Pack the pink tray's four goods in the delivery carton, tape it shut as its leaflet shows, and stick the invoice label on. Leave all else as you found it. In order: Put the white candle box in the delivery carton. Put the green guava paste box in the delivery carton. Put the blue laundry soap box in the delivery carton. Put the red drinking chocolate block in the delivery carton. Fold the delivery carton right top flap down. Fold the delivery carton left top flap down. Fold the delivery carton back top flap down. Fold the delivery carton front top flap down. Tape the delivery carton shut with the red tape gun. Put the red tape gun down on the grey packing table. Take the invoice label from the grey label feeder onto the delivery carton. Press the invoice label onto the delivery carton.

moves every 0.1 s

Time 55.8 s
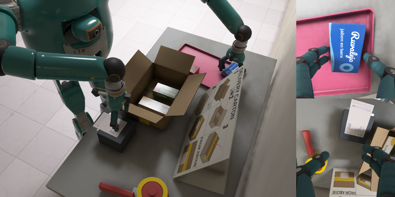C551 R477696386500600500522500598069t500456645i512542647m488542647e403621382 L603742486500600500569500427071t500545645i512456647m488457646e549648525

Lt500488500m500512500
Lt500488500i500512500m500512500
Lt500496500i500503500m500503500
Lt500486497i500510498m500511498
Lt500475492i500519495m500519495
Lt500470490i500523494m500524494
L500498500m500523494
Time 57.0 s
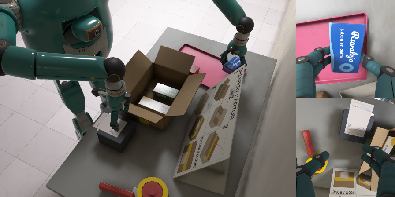C551 R477696386500600500522500598069t500456645i512542647m488542647e403621382 L602730486500600500569499427049t500534645i512467646m488467646e549641529

L481462509t500472491i500522494m500523494e496465527
L474459514
L470458515t500473492i500522495m500522495
L468460515
L469461512500501501500
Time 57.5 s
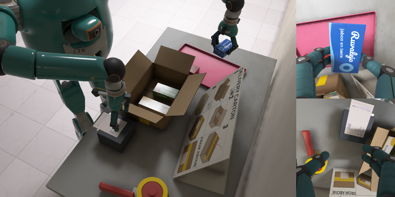C551 R477696386500600500522500598069t500456645i512542647m488542647e403621382 L587708494501600500569499427049t500534645i512467647m488467646e545623548

L468466505500503501500
L466473497501505501500
L464482486501511501500
L463490477500517500500
L461497470500519500500
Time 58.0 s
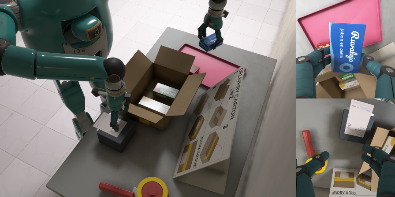C551 R477696386500600500522500598069t500456645i512542647m488542647e403621382 L568697488501600500553499415050t500534645i512467647m488467646e541618556

L459499465500520500500
L460501464501520501500e507495474
L460501464501520501500
L461500464500519500500
L461501465500520500500
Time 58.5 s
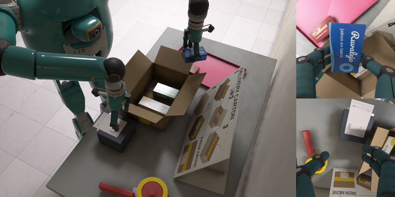C551 R477696386500600500522500598069t500456645i512542647m488542647e403621382 L545698468501600500518500402050t500534645i512467647m488467646e545617542

L460501464500520500500
L460501464500520500500e502498459
L460501464500520500500e499497456
L461501464500519500500
L461500465499519501500
